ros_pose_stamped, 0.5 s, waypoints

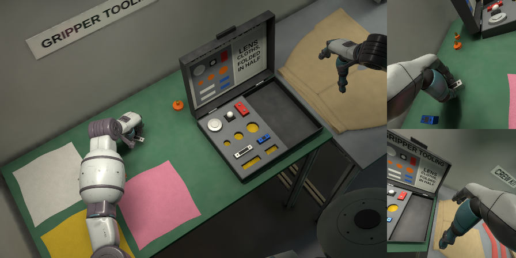R 705 -201 328, 0 0 -100, 100 0 0, 119, tips 21 -14 152, 30 130 154, 6 130 155. L 827 496 32, 0 1 -100, -79 61 1, 13, tips 22 -40 153, 30 -74 155, 6 -74 154. Base. Camera -17 433 1490, 48 -10 -87, -27 -96 -4
right_pose: {position: {x: 0.7053, y: -0.2011, z: 0.3279}, orientation: {x: -0.707, y: -0.707, z: 0.000, w: 0.000}}
right_gripper: {position: 0.1190}
right_thumb: {thumb_x: 0.0213, thumb_y: -0.0135, thumb_z: 0.1519}
right_index: {index_x: 0.0300, index_y: 0.1296, index_z: 0.1536}
right_middle: {middle_x: 0.0057, middle_y: 0.1302, middle_z: 0.1545}
left_pose: {position: {x: 0.8272, y: 0.4964, z: 0.0318}, orientation: {x: 0.442, y: -0.897, z: -0.004, w: 0.000}}
left_gripper: {position: 0.0133}
left_thumb: {thumb_x: 0.0218, thumb_y: -0.0402, thumb_z: 0.1530}
left_index: {index_x: 0.0301, index_y: -0.0741, index_z: 0.1547}
left_middle: {middle_x: 0.0056, middle_y: -0.0736, middle_z: 0.1544}
base: {forward: 0.0000, left: 0.0000, turn_left: 0.000}

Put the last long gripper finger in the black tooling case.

right_pose: {position: {x: 0.7052, y: -0.2011, z: 0.3280}, orientation: {x: -0.707, y: -0.707, z: 0.000, w: 0.000}}
left_pose: {position: {x: 0.8010, y: 0.4683, z: 0.0914}, orientation: {x: 0.491, y: -0.871, z: -0.003, w: 0.000}}
left_gripper: {position: 0.0002}
left_thumb: {thumb_x: 0.0226, thumb_y: -0.0518, thumb_z: 0.1497}
left_index: {index_x: 0.0299, index_y: -0.0670, index_z: 0.1526}
left_middle: {middle_x: 0.0058, middle_y: -0.0698, middle_z: 0.1532}
